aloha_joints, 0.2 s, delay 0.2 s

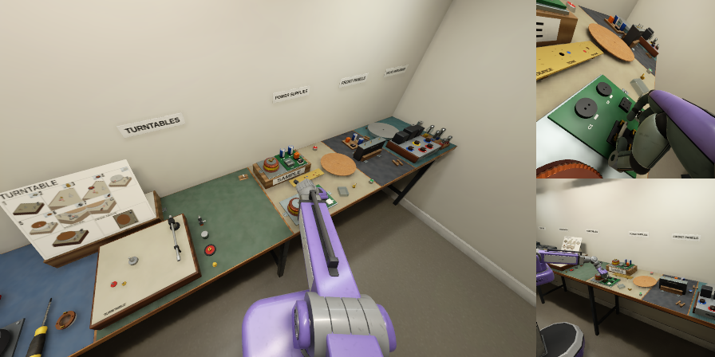R joints 12 76 27 -39 -59 74, 586 -210 34, 2 -5 -100, 34 -94 5, 14, tips 18 24 104, 18 72 106, 6 33 75, -8 29 68, -18 31 61. Torso joints 674. Base. Camera 35 157 836, 69 -12 -72, -17 -99 0
[0.208, 1.321, 0.027, -0.689, -1.029, 1.298, 0.15, 0.018, 0.024, 0.104, 0.018, 0.072, 0.106, 0.006, 0.033, 0.075, -0.008, 0.029, 0.068, -0.018, 0.031, 0.061, 0.674, 0.000, 0.000, 0.000]

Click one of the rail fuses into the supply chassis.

[0.209, 1.330, 0.025, -0.686, -1.036, 1.290, 0.20, 0.017, 0.022, 0.104, 0.017, 0.074, 0.105, 0.006, 0.036, 0.086, -0.009, 0.031, 0.076, -0.018, 0.032, 0.067, 0.674, 0.000, 0.000, 0.000]
